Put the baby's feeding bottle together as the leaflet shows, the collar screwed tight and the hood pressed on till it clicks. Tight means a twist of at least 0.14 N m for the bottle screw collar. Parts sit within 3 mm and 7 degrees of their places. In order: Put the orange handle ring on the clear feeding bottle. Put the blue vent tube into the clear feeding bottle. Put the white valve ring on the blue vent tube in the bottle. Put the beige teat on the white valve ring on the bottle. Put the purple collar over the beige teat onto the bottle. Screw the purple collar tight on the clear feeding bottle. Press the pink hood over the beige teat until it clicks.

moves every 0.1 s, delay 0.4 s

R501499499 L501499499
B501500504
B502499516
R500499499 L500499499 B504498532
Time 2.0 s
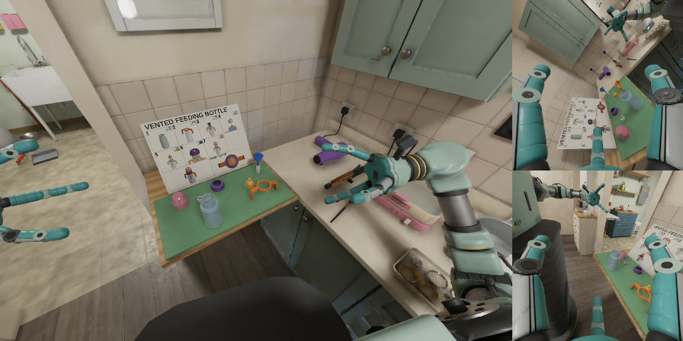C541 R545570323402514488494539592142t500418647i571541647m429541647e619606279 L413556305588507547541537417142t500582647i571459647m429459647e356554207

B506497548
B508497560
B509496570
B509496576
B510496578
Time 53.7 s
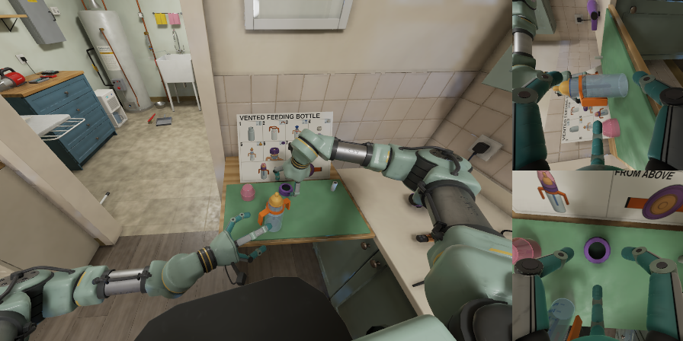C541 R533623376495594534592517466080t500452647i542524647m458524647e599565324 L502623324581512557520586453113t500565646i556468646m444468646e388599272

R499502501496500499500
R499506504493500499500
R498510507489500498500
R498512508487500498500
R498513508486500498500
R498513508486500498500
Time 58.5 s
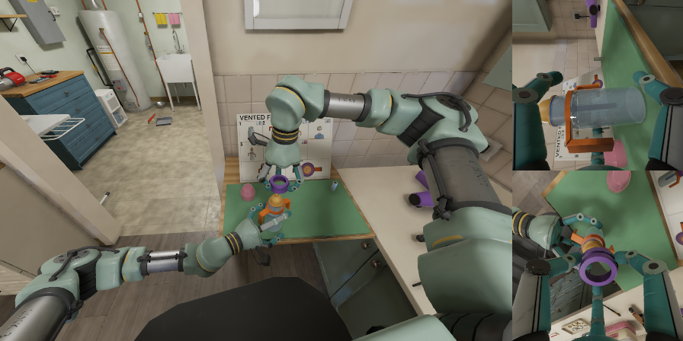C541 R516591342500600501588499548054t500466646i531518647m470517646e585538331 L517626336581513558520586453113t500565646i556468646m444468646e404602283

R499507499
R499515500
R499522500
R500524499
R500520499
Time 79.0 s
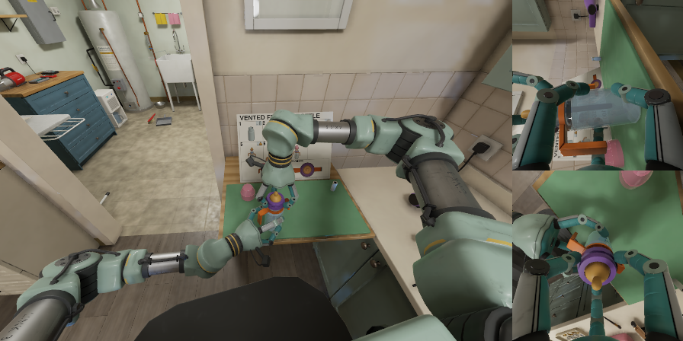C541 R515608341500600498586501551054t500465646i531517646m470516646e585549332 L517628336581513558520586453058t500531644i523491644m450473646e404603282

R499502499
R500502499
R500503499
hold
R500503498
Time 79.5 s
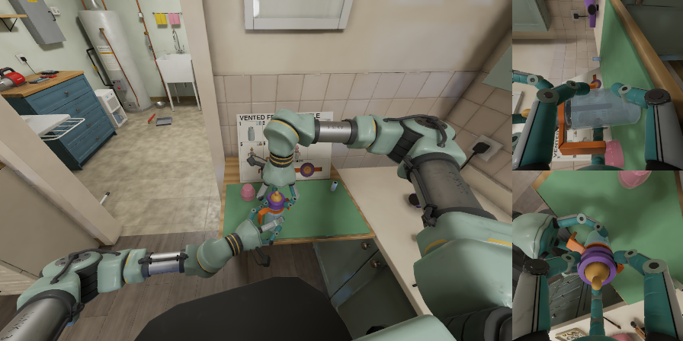C541 R516608342500600498586502551054t500464646i531517646m470516646e585549332 L517628336581513558520586453058t500531644i523492644m450473646e404603282

R500502498
R500501499
R500501499
hold
R500501498
hold
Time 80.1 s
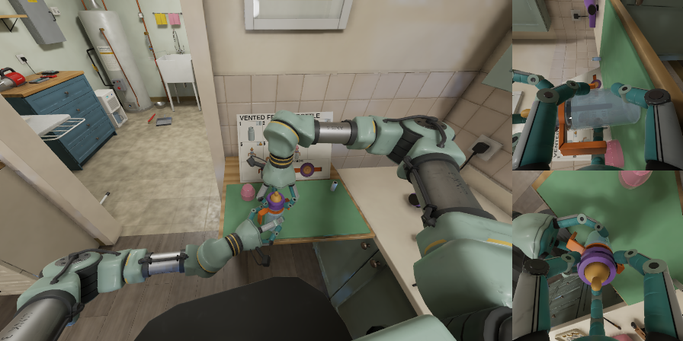C541 R515608342499600498586502551054t500464646i531516646m470516646e585549332 L517628336581513558520586453058t500531644i523492644m450473646e404603283

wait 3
R501500500500500500500
R502499500
hold
R501498499
R501498499
hold
hold
R500499498500522499500 Lm519511498
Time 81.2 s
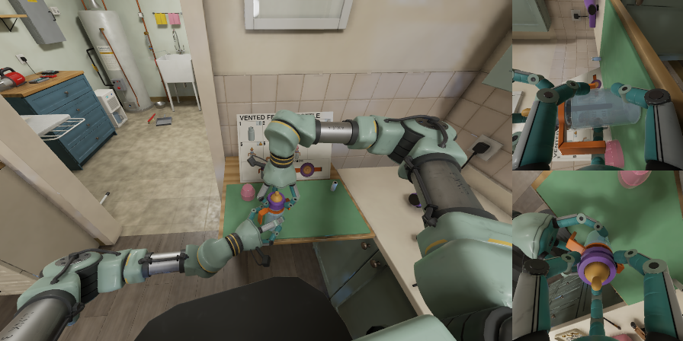C541 R516608342499600498586502551054t500464646i531516646m470516646e586549332 L517628336581513558520586453058t500531644i523492644m451473646e404603283

R500499498500543499500t501524492m521488492
R500499498500563499500
R499499499500569499500
R499499499500571498500
R499499499500571498500
R499499499500571498500e495521501
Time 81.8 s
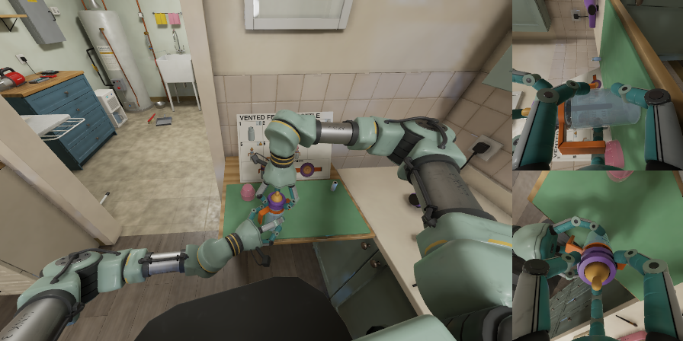C541 R516608341499600498593501536054t500464646i531516646m470516646e586550332 L517628336581513558520586453058t500531644i523492644m451473646e404603283

R499499499500571498500
R500499499500571499500 Lm520510498
R500499499500571499500
R500499499500571499500
R499499499499571498500
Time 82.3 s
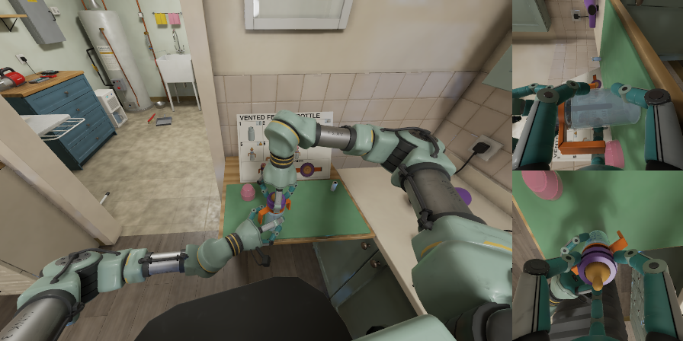C541 R516608341499600498583500443054t500465646i531516646m470516646e585556332 L517628336581513558520586453058t500531644i523492644m450473646e404603283

R499499499499571498500t501523492i475482489m521486491e493510501
R499499499499571498500e496505501
R499499499500571498500e498500501
R500499500500571499500t501524491i474481488e500499500
R500499500500571499500e500500500
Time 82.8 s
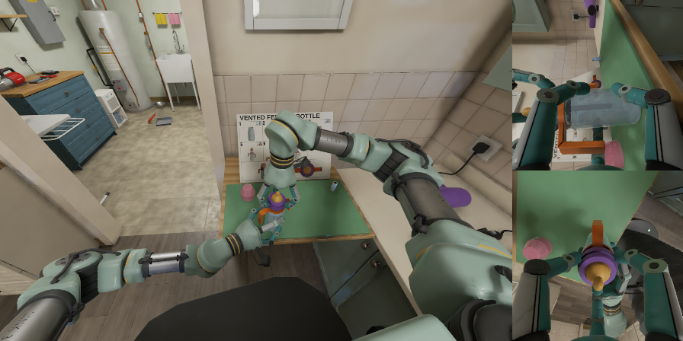C541 R516608341499600498489498401054t500465646i531517646m470517646e584565332 L517628336581513557520586453058t500531644i523492644m451473646e404603283

R500499500500571499500e499502500
R500499500499571499500t501523491i475482489e499503500
R500499499499568498500
R500499500500550499500e499503500
R500499499
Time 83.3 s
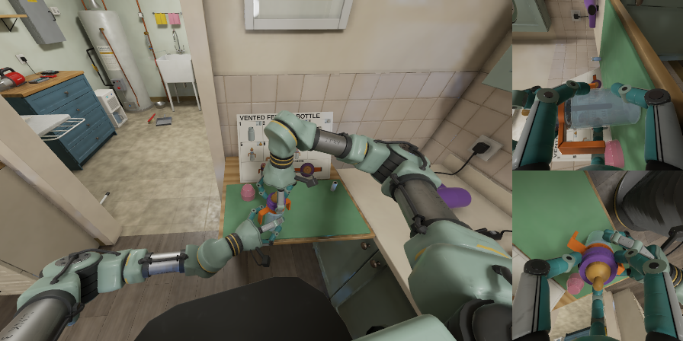C541 R516608342499600498411498454054t500465646i532517646m470517646e583566332 L517628336581513558520586453058t500531644i523492644m451473646e404603282

hold
hold
hold
R500499499500500500500
hold
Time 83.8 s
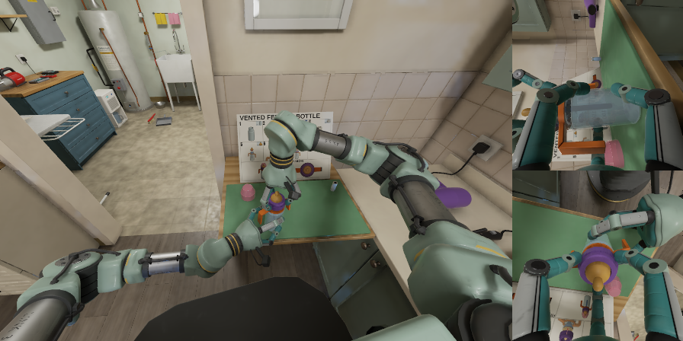C541 R516609342499600498403500525054t500465646i532517646m470517646e583567331 L517628336581513558520586453058t500531644i523492644m451473646e404603282

Rt500512497i486490496m511492497
R500499499500499499500t500500501i499500500m501500500
R500498499500487500500t500498500i501501500m499501500
R500498499500465500500t500498500i502501500m497501500
R500497499501445501500t500497499i502501500m497501500
R499496499501433501500t500492500i506503500m492504500
R499496498501430501500i506503499m492504500 Li489500497m519511498
R499496498500429501500i506504499m494504500
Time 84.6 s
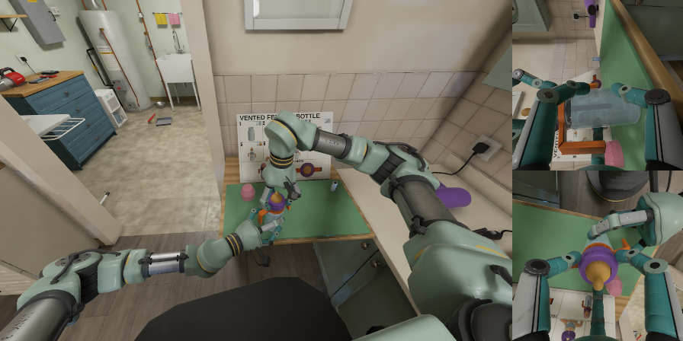C541 R516608342499600498403500524057t500464646i534518647m470518646e583567332 L517628336581513558520586453058t500531644i523492644m451473646e404603282

R500496498500429501500t500497500i502502500
R500496498500428501500 Li490499497
R500496498501428501500i499500500
R500496498501428502500m499500500
R500497498501429502500
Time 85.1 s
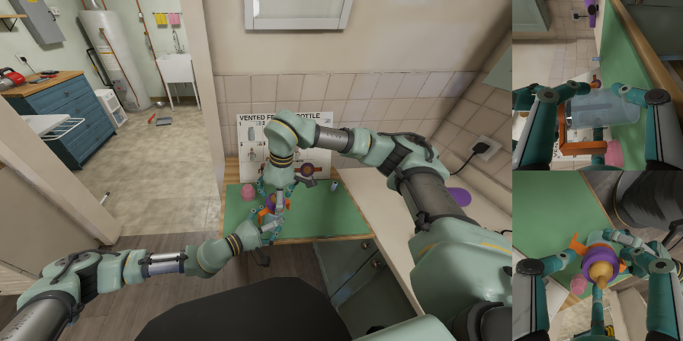C541 R516608342500600498418499443074t500456646i540523646m462522646e584559332 L517628336581513558520586453058t500531644i523493644m451473646e404604282

R500498498500429501500
R500498499500428501500
R499498499500428501500
R499498499500428501500
R500499498501429502500
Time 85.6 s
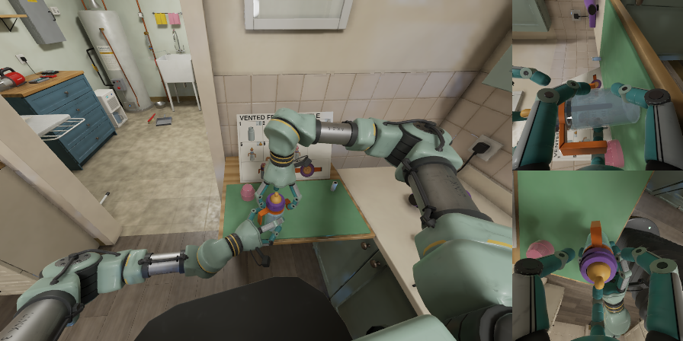C541 R516607342499600498493498400076t500454646i540523646m461523646e586551332 L517628336581513558520586453058t500531644i523492644m451473646e404604282

R500499499501429502500
R500500498501428502500
R500500499501428501500
R500500499501428501500
R500500499501428501500
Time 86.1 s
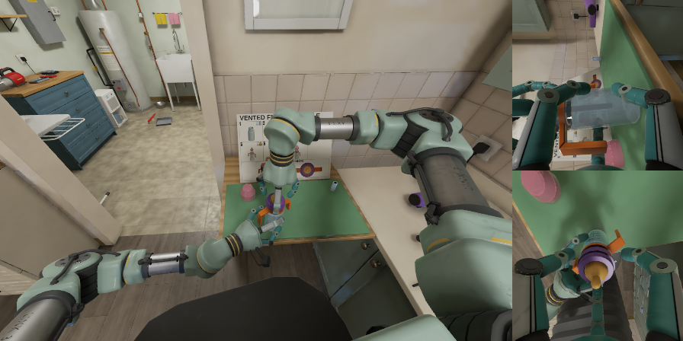C541 R516607342500600498585499448076t500454646i540523646m460523646e585544332 L517628336581513558520586453058t500531644i523492644m451473646e404604282

R500500499500429501500
R499501499500428501500
R499501499500429501500 Lm519511498
R499501499501428501500
R500501498501428501500
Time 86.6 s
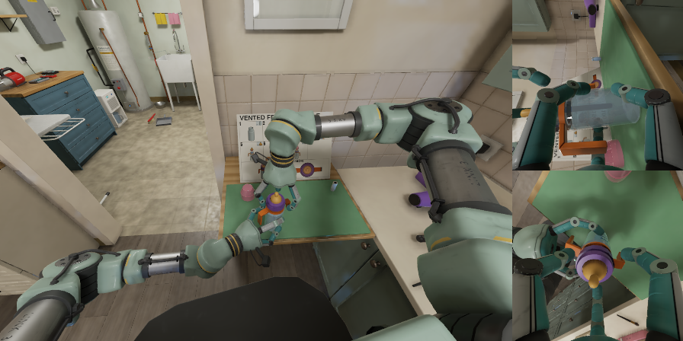C541 R516607342499600499590501543076t500454646i540523646m460523646e585539331 L517628336581513558520586453058t500531644i523492644m451473646e404604282

R499500499501440501500
R500500498500461501500
hold
hold
hold
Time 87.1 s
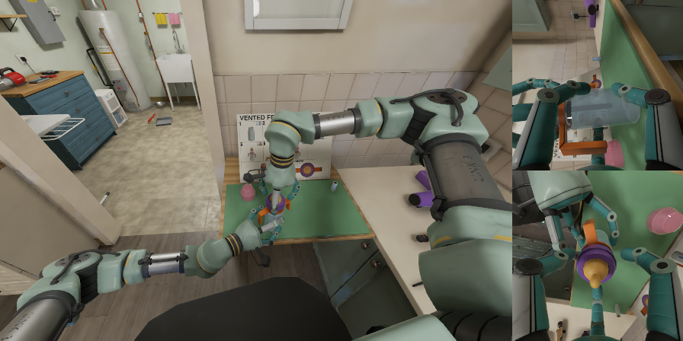C541 R516608342499600498523502597076t500454646i540523646m460523646e584535331 L517628336581513558520586453058t500531644i523492644m451473646e404604282

hold
Rt500504500i497498500m504498500
Rt500512500i490494500m510494500
Ri490494500m510494500 Li489498497
Rt500511500i490494500m510494500
Rt500502499i496498499m503498499
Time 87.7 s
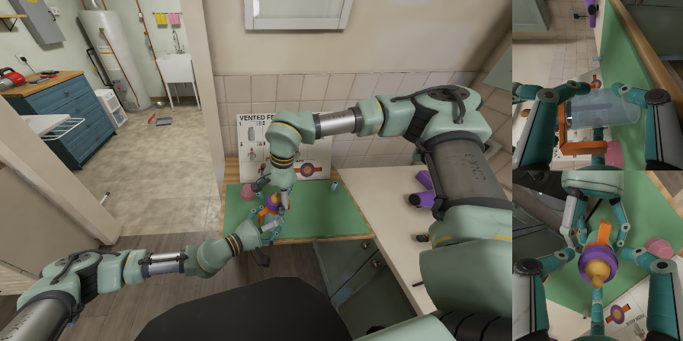C541 R516609342499600498479502598076t500454646i540523646m460523646e584534330 L517628336581513558520586453058t500531644i523492644m451473646e404604282

Rt500510497i486491496m512494496
R499499499t500518494i476485490m521488491 Li490499497
Rt500521492i474483488m523487489
Rt500521493m522488490
hold
hold
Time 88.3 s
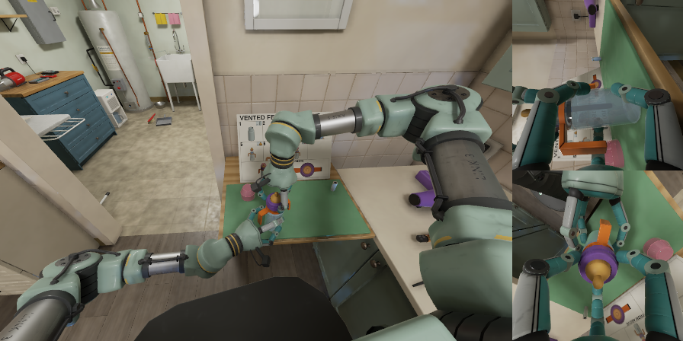C541 R516609341499600498479502598055t500464646i532519646m472516646e584534330 L517628336581513558520586453058t500531644i522492644m450473646e404604282

R500498498500522499500
R500498498500543499500
R500499497500562499500
R500499496500568499500
R500499496500570499500
R499499496499570498500
R499499496499571499500
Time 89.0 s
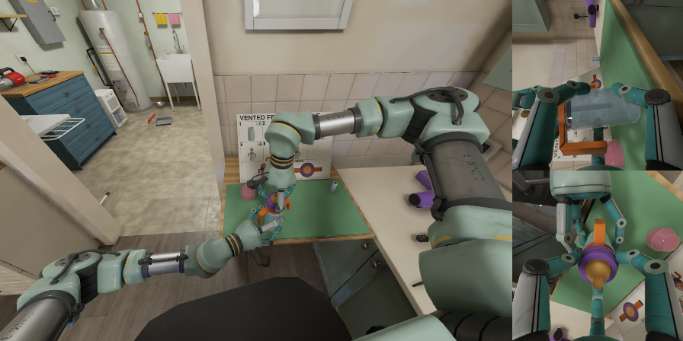C541 R516609341499600498505502600053t500464646i532519646m473516645e584535331 L517628336581513558520586453058t500531644i522492644m450473646e404604282

R498499497499570499500
R498499497500571499500
R498499497500570498500
R497499497499570498500i475483489m521488491
R497499498499570499500
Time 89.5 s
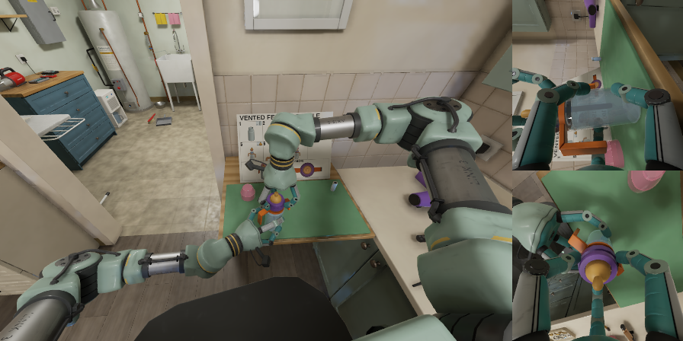C541 R516609340499600498585502553053t500464646i532519646m473516645e585539331 L517628336581513558520586453058t500531644i522492644m450473646e404604282

R497499498499571499500
R497499499499571499500
R497499499499570499500
R497499500499570499500
R498499500499570499500i476482489e496519501
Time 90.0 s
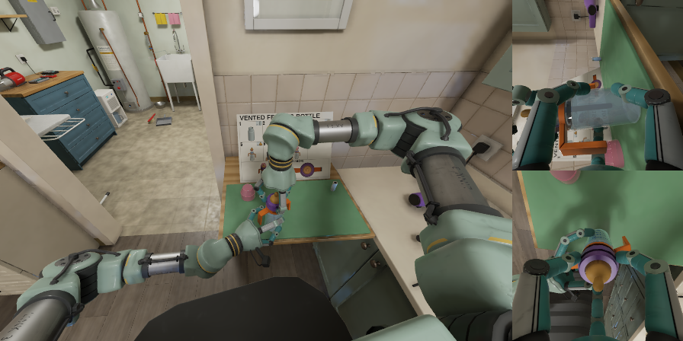C541 R515609340500600498595500469053t500464646i532519646m472516646e585545332 L517628336581513558520586453058t500531644i523492644m451473646e404604282

R498499500499570499500
R498499500499570499500
R499499501500570499500
R499499501499570499500
R500499501499570499500
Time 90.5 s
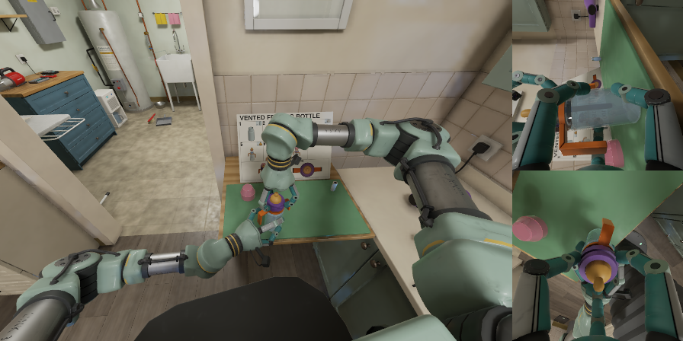C541 R514609341499600498518499402053t500464646i532519646m473516646e584551332 L517628336581513558520586453058t500531644i523492644m451473646e404603282

R500499501499571499500
R501499500499571499500
R501499500500570499500
R501498500500566499500e495522499
R501499499500548499500
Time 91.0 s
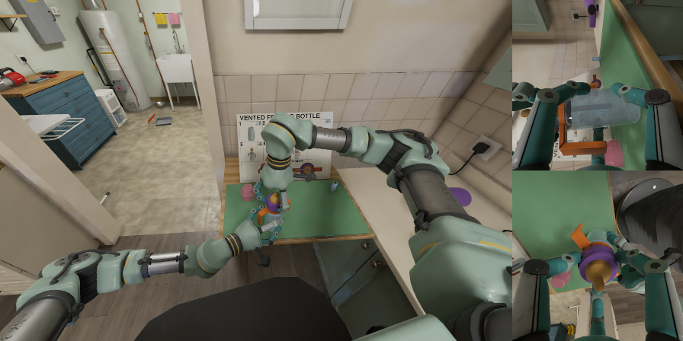C541 R514609341500600498429498429053t500464646i532518646m473516646e583558332 L517628336581513558520586453058t500531644i522492644m451473646e404603282

R500499499500528500500
R500498499
hold
hold
Ri476482489m520487491
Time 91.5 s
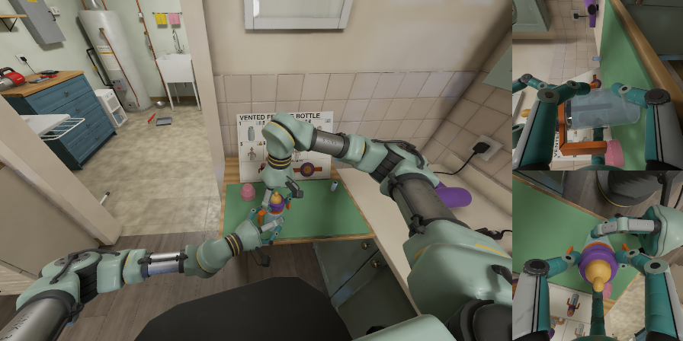C541 R515609342500600498400500509053t500464646i532518646m473516646e582565332 L517627336581513558520586453058t500531644i522492644m451473646e404603282

Rt500511497i487490496m510493496
R499498499500499500500t500501500i499500500m501500500
R499498499500487501500t500499500i501501500m499501500
R498498498500465501500t500498500i502501500m498502500
R498497497500445501500t500497500i503501500m497502500
R499497497500432501500t500492500i507503500m490506500
R499496497500428501500t500491500i506504500
R499496497500427501500t500494500i503502500
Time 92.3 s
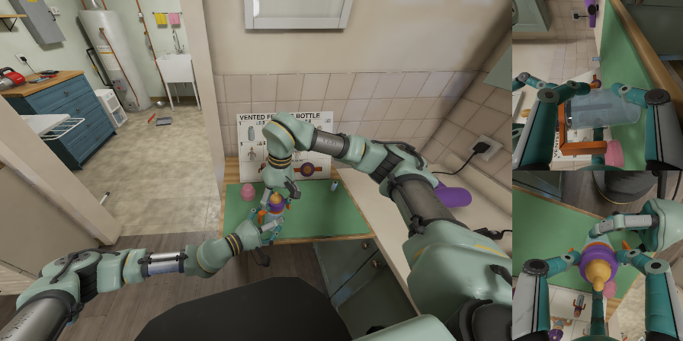C541 R515609342500600499401500512057t500463646i534520646m472516646e582566332 L517627336581513558520586453058t500531644i522492644m450473646e404603282

R499496497500427501500t500498500
R500496497501427501500
R500497497501427502500
R501497497500427502500
R501497497500428501500
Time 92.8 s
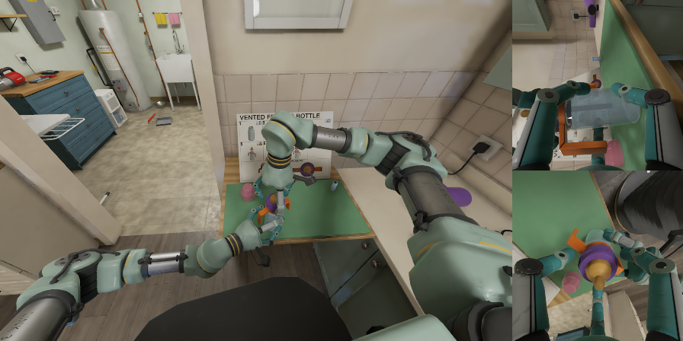C541 R514608341500600498426499432075t500453646i540523646m462522646e583559332 L517627336581513558520586453058t500531644i522492644m451473646e404603282

R501498497500428501500m499501500
R501499498501427501500
R501500498501427501500
R501500499501427501500
R501501499500427501500m500500501
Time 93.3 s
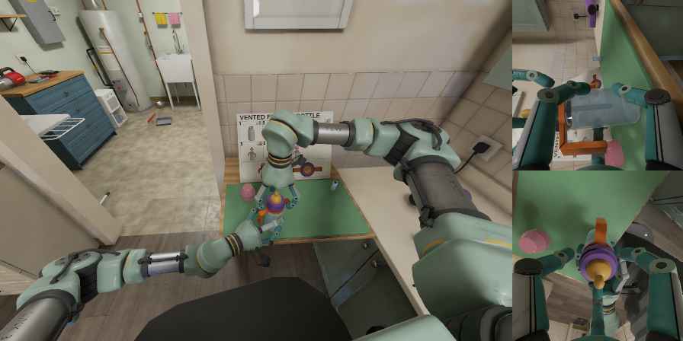C541 R515607341499600498519498402075t500453646i540523646m461522646e584551332 L517627336581513558520586453058t500531644i522492644m451473646e404603282

R500501499500427501500
R500501499500427501500
R499501499500427502500
R499501500500427502500
R499500499500439501500
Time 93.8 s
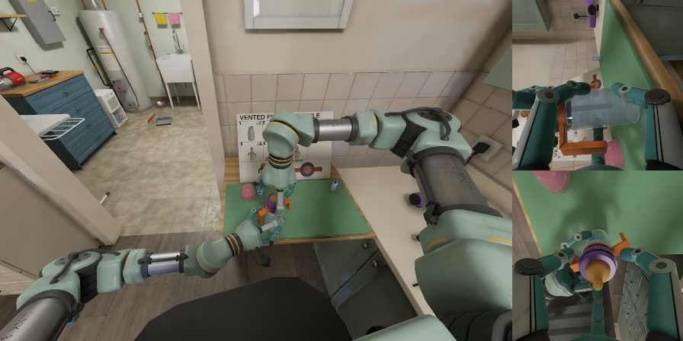C541 R515608341500600499593500463076t500453646i540523646m460523646e585544332 L517627336581513558520586453058t500531644i522492644m451473646e404603282

R500500499501461501500
hold
R500499499500494500500
hold
hold
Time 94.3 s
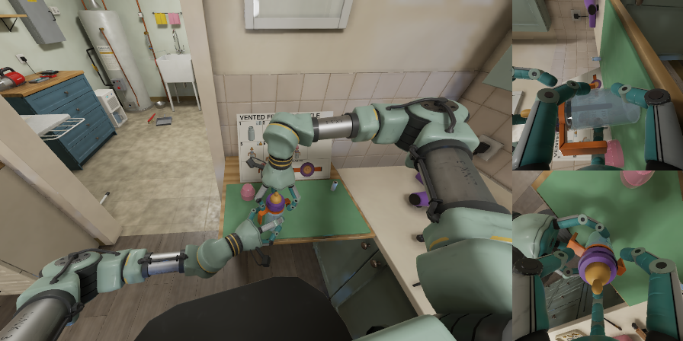C541 R515609341499600498581502558076t500453646i540523646m461523647e584539331 L517627336581513558520586453058t500531644i522492644m451473646e404603282

hold
Rt500504500i496498500m504498500
Rt500512500i490494500m510494500
Ri490494500m510494500
Rt500511500i490494500m510494500
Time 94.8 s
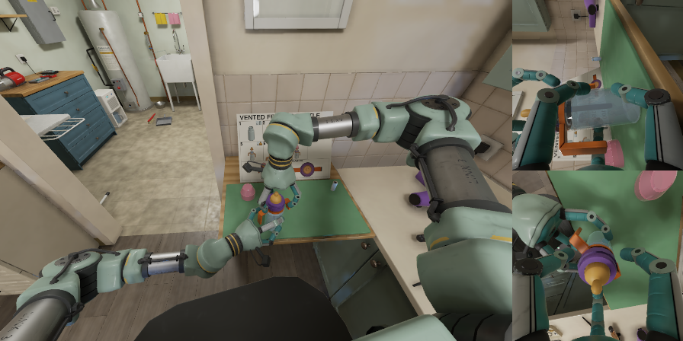C541 R515609341500600498571502571076t500453646i540523646m461523647e584539331 L517627336581513558520586453058t500531644i522492644m451473646e404603282

Rt500502500i496498499m504497499
Rt500509497i487493495m513492495
Rt500518494i477487490m523486490
Rt500522492i473485488m527484487
Rm526485488
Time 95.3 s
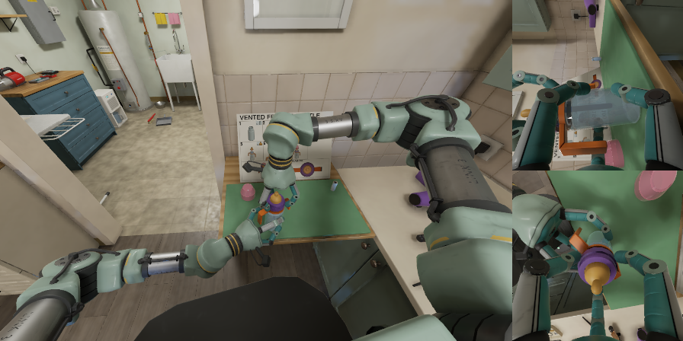C541 R515609341500600498571502571057t500464647i532518647m469519647e584539331 L517627336581513558520586453058t500531644i522492644m451473646e404603282

hold
Ri475485489
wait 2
R499498498500521500500
R499498498500542499500
R499499498500560499500
R500499498500566499500
R500499499500568499500
R500499499500568499500
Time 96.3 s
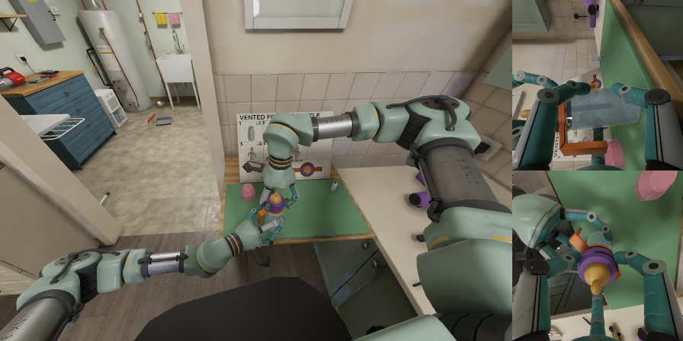C541 R515609341500600498571502570054t500465646i530518646m470517646e584539331 L517627336581513558520586453058t500531644i522492644m451473646e404603282

R500498499499568499500
R499498498499568499500 Lm520510498
R499498498499568499500
R499499498499568498500
R499499499500568498500
